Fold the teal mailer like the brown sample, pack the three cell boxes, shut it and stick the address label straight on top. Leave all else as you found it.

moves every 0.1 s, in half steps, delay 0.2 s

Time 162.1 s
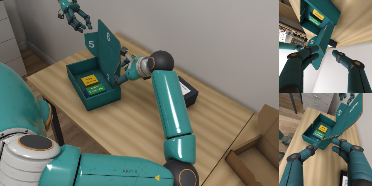C546 R492643412452564560556470577034t500473646i512525647m488525647e530634310 L450644483563549440553530580034t500526645i512475647m488475647e350612475

R523534510510532545500 L522534519500544457500
R522530509508530540500 L522530516499540463500
R514518505504518525500 L513518507500524480500
R503506500 L504506502501508494500
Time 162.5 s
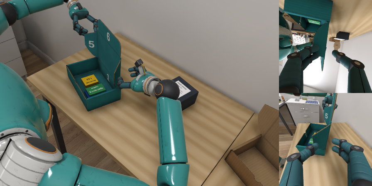C546 R497650414450542576580489559034t500473646i512525647m488525647e525649300 L455650486552530420582508557034t500526645i512475647m488475647e370631478

R497500500
L498500501
R498502504 L502500496
R486500518 L510500480500500500500
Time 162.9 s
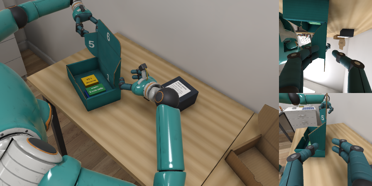C546 R498651415451537579584494554034t500473646i512525647m488525647e523653297 L456652487548527417586503551034t500526645i512475647m488475647e380634478

R474500532502502499500 L516500465
R468500537 L515500458
R468500534 L513500457
R469500529 L511498459
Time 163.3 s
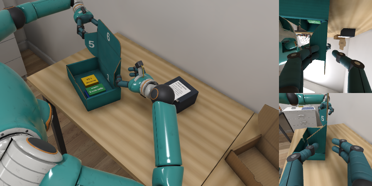C546 R494652419452537579584494554034t500474646i512525647m488525647e523653300 L458652482548527417586503551034t500526645i512475647m488475647e378634478

R470500526 L509498463
R474500525 L507500467
R477500523t500499500 L507500470
L505500481m500498501
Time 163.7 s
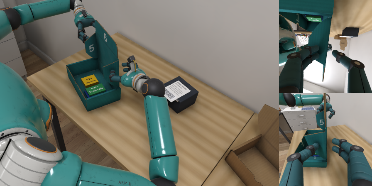C546 R488652425452537579584494554034t500474646i512525647m488525647e522654307 L460652474548527417586503551033t500526645i512475647m488476646e373636477

R496500505
hold
Lm500499501
Ri500495500m500495500 L502500499t500495500i500505500
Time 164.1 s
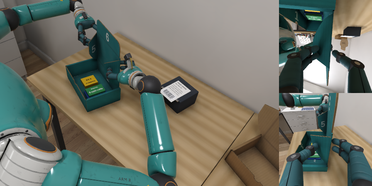C546 R485651427452537579584493554034t500474645i512525647m488525647e522654310 L461652470548527417586503551034t500526645i512475647m488475646e371636477

R496500505 L505500496
R496500511i500495500m500495500 L508500491t500495500i500505500
R495500514i500495500m500495500 L510500490t500495500i500505500
R497500512i500495500m500495500 L508500491t500495500i500505500
R497500510i500499500m500495500 L507500492t500495500i500505500
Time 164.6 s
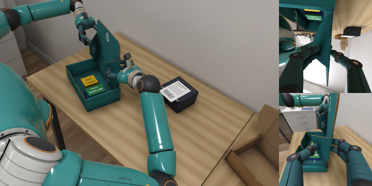C546 R485651429452537579584493554029t500474645i512520647m488520647e522654312 L462652469548527417586503551027t500521645i512480647m488474647e372637477

R497500510m500494500 L507500492t500496499i500503499m500505499
R497500510m500494500 L507500492t500496498i500503498m500506498
R499500508t500501500i500498500m500499500 L505500494t500495498i500505499m500507499
R498500507t500506498i500494498m500497498 L505500494t500495498i500505499m500505499
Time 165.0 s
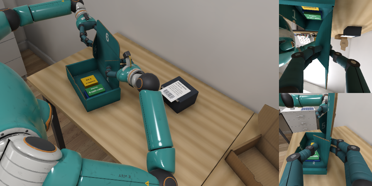C546 R484651431452537579584493554026t500474645i512518647m488514647e522654314 L463652468548527417586503551020t500517645i512483646m488476647e372637477

R498500507 L506500495t500495499i500505499
R499500506t500505499m500496498 L506500495t500494499i500505499m500504499
R499500506t500504500i500497500 L505500496t500494498i500506498
R499500506t500504499i500497499m500496499 L504500495t500494498i500507498m500505499
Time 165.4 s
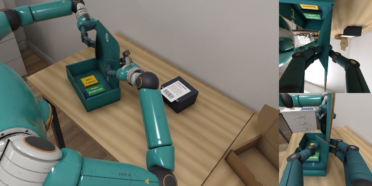C546 R484651432452537579584493554020t500477644i512514646m488512646e522654315 L464652467548527417586503551014t500514644i512485646m488480646e373637477

R499500506t500505499i500496499m500496499 L504500495t500493498i500508498m500506499
R499500506t500505499i500496499m500496499 L504500495t500493498i500508498
R499500506t500506499i500496499m500496499 Lt500493497i500509497m500505498
R501500504t500506499i500496499m500495499 L503500498t500493497i500510496m500506498
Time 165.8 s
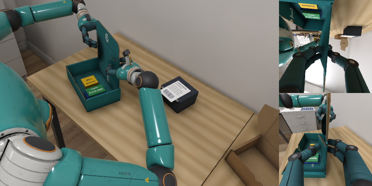C546 R484652433452537579584493554013t500480644i512511645m488509645e522654316 L465652467548527417586503551009t500511643i512487646m488483646e373637477

R501500504t500506498i500495499m500495499 L505500496t500493497
R501498504t500507498i500494499m500495499 Lt500493498i500510497
R499498506t500507498m500494499 L503500498t500492497i500510496m500505498
Rt500508497i500494498m500494498 L505500496t500491497i500511496
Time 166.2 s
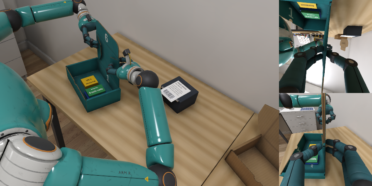C546 R484652434452537579584493554005t500484643i512507644m488506644e521654316 L466652467548527417586503551002t500508642i512490645m488487644e374637477

R498500507t500510497i500493497m500493498 L505500494t500490496i500513495m500507498
Rt500511496i500492496m500492497 L505500494t500490496
Ri500492497 L505500494t500489495i500514494m500508497
R496500508t500512495i500491496 L507500492t500488495i500515494m500509497
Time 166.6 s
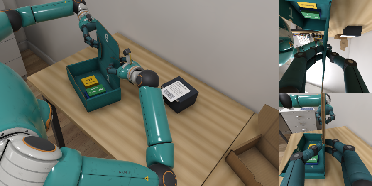C546 R485652434452538579584493554004t500484643i512506644m488504645e522654317 L466652467548528417586503551002t500507643i512490645m488487644e374637477

Rt500513495i500490496m500491496 L507500492
R496498508 L507500492t500487494i500516493m500510497
R496498508t500515494i500489495m500490496 L508500491t500486493i500517492m500510496
hold
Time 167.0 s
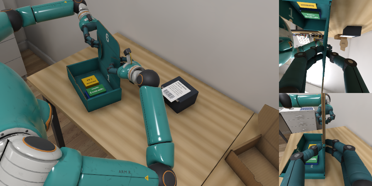C546 R485652434452538579584493554003t500485643i512506644m488504645e522654317 L467652467548528417586504551001t500507643i512490645m488488644e375637477

Rt500516493i500488494m500489495
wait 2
L503500490502500496500t500490496i500512495m500507497
L500500490504498492500t500497499i500504499m500502499
Rt500517493i500487494 L497500492t500501500i500499500m500499500
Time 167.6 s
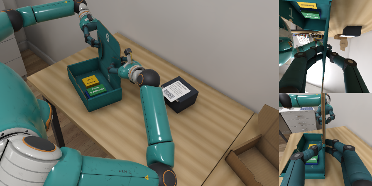C546 R485652435452538579584493554003t500485643i512505644m488504645e522654317 L467652467548528417586503551001t500507643i512490645m488488644e375637477

L495500494t500502500i500498500m500498500
L496500495t500503500i500497500m500496501
L493500500t500505500i500495500m500495501
R498500501 L492500503t500517501i500485500m500484501
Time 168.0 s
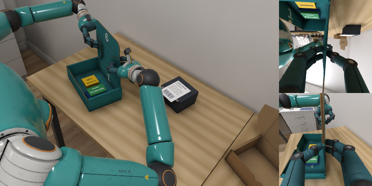C546 R485651435452537579584493554003t500485643i512506644m488505645e521654318 L466652466550527418586500552005t500510643i512488646m488487644e373638477

Rt500514494i500487494m500490496 L491500505t500523501i500480500m500479501
Rt500510496i500490495m500493497 L489500506t500516501i500486500m500480500
L488500507t500506501i500495501m500485500
Rm500493497 L487500510
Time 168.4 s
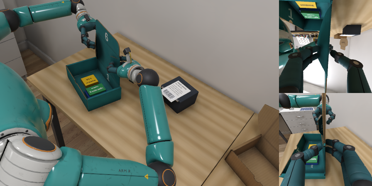C546 R484652435452537579584493554003t500485644i512506645m488505645e521654318 L465652467550527418586500552035t500525645i512475646m488472646e371637477

L487500513m500499501
L489500511i500502500m500508501
L488500514m500511501
L478500530m500510500
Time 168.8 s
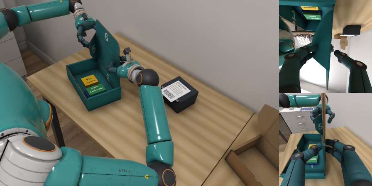C546 R484652435452537579584493554003t500485644i512506645m488505645e521654318 L462652469550527418586500552050t500531645i512469647m488459646e370637477

L467494546501500502500m500507500
L476460538510498510500m500503500
L495422516519498518500
L512398499524496524500
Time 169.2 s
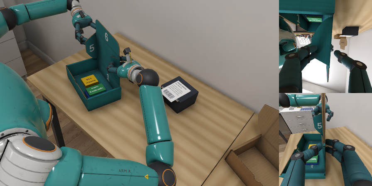C546 R484652435452537579584493554003t500485644i512506645m488505645e521654318 L457651475550528418585500552044t500531646i512470647m488470647e369635477

Rt500511496i500488494m500493498 L522398483526496528500m500499500
L537422454531496527500
L551452423534498524500
L560476401533498520500
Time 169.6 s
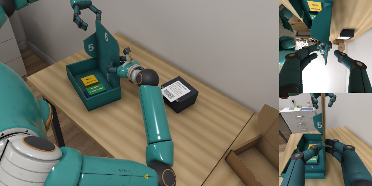C546 R484652435452537579584493554004t500485644i512506645m488505645e521654318 L458633476545548425584505554044t500531646i512470647m488470647e371620480

L563484391532500518500
L561492392525500516500
L559498394519500511500
L552504397512498506500
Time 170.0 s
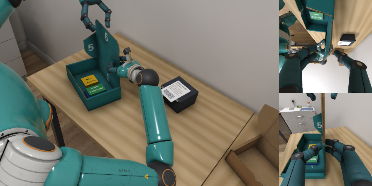C546 R484652435452537579584493554003t500485644i512506645m488505646e521654318 L472626454535574442582505556044t500531646i512470647m488470647e386610480

L542504404508498504500
L512504430
L480502457501500502500
L459506473
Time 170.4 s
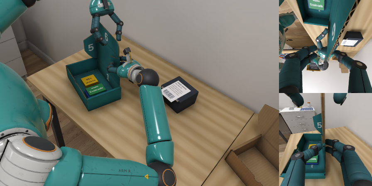C546 R484652435452537579584493554003t500485644i512506645m488505646e521654318 L482627435531580449582505558044t500531646i512470647m488470647e396609478

Rt500513495i500487494m500492497 L456510476t500499500
Rt500516493i500487493m500490496 L460518478
Rt500520491i500487493m500489495 L464526480t500496500
Rt500521490m500488495 L468538482t500495499
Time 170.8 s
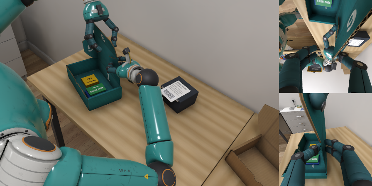C546 R484652435452538579584493554003t500483645i512503644m488504646e521654318 L476628428531581450581504558047t500534646i512470647m488470647e392609479

L473546485t500494499e472510504
Ri500490494m500487494 L484550489
L491554495t500496500
L499554498
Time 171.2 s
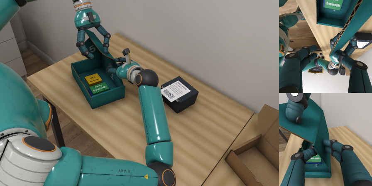C546 R484652435452538579584493554003t500483645i512501643m488505646e521654318 L469634424532581450581503558044t500532645i512470647m488470647e384610480

L504548502
L504532502
Lt500501501
Lt500503501
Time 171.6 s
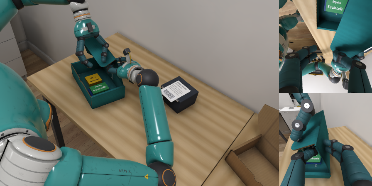C546 R485652435452538579584493554003t500484645i512502643m488505646e521654318 L469642423532581450582504558040t500528645i512470647m488470647e384614480

hold
Lt500504501
Lt500505502
Lt500506502
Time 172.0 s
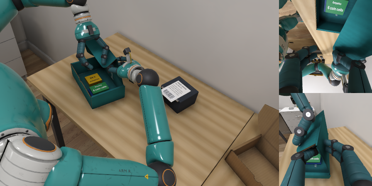C546 R485652435452538579584493554003t500484645i512502643m488505646e521654318 L469644423531581450582504558040t500527645i512470647m488470647e384614480

Lt500506501
Rt500513494i500492496m500491496 L502492503t500506501
R496498498500498497500t500503499i500498499m500498499 L506460508t500506501
R496498495502498496500t500499500i500501500m500501500 L507428520t500506501
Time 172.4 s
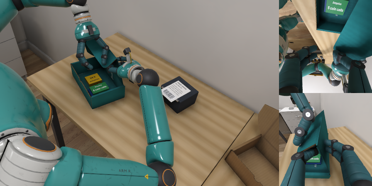C546 R485652435452537579584493554003t500484645i512503643m488505646e521654318 L469644423531581450582505558041t500528646i512470647m488470647e384614480

R498500494502498496500t500497500i500501500m500503500 L498420547
Rt500497500i500502500m500504500 L482430575496500498500t500503500
R499502498t500495500i500506500m500507500 L459456597490500493500t500498499
R498502497t500486500i500520501m500519500 L440480609483500491500t500497499
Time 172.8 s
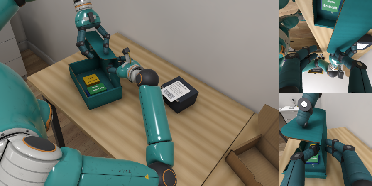C546 R484651435452537579583490555007t500482645i512506644m488506646e522654318 L469632428531581450582505558047t500534646i512470647m488470647e385609480

R499500496t500476499i500531500m500526500 L428494613481502489500t500497499
R501500494t500471498i500531500m500522500 L427498612480502487500
R501502494t500477497i500516500m500516500 L429506608479500486500t500499500
R499502496t500493500i500505501 L438524596480502487500
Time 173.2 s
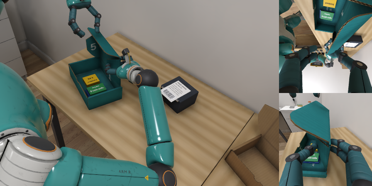C546 R484651434452538579583490555040t500466646i512524646m488523647e522654317 L458625450536573441582506557045t500532646i512470647m488470647e367608479

R499500496t500504501i500499501 L457562569483504485500e463516491
R501500494t500508502 L479598541485504484500e479534496
R501500494t500507501 L491624525485506484500
R501502494t500505501 L497634515487506483500
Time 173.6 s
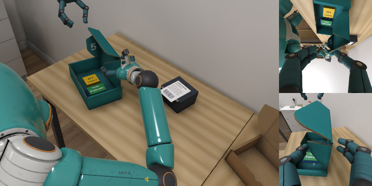C546 R484651433452538579583490555073t500449644i512540646m488538647e522654316 L445631469542559431583505555044t500531645i512470647m488470647e355609476

R502504493t500504500 L499638511487506483500
R502500493t500503500 L499630506489504483500
R502500493 L500612487494502489500
R501500492 L500584474498502494500
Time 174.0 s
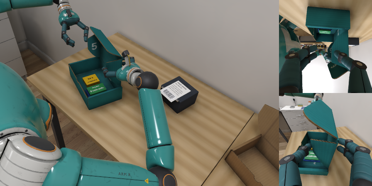C546 R484652432452538579583490555067t500455646i512539647m488539647e522654315 L443658473546545424586500552044t500531645i512470647m488470647e355625476

R503500490 L501544482
R503500490
R504500489t500501500
R503500488 L502500499
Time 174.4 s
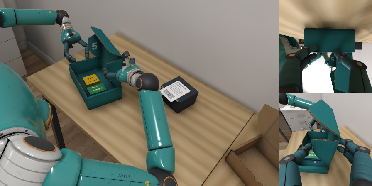C546 R484652430452538579583490555066t500456646i512539647m488539647e522654313 L443676470547540421586496550044t500531645i512470647m488470647e356636474

R505500486
R506500488t500499500 Lm500501500
R504500492
hold
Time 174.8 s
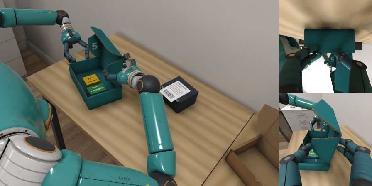C546 R485652427452538579583490555066t500456646i512539647m488539647e522654310 L443676470547540422586496550044t500531645i512470647m488470647e356636474

hold
Rt500502500
Rt500504500 Lt500506501i500493501m500494501
Rt500504500 Lt500528501i500474501m500475501
Rt500504500 Lt500551493i500451495m500451495
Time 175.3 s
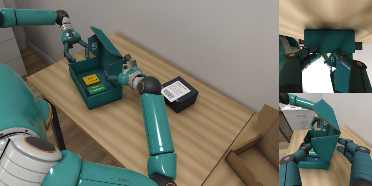C546 R486652426452538579583490555065t500457646i512539647m488539647e522654309 L443676470547540422586496550046t500532646i512469647m488469647e356636474

Lt500554485i500448489m500443487
Lt500542481i500456483m500457485
Rt500502500 L500500500t500523486i500473485m500473485
Lt500511492i500485490m500485490
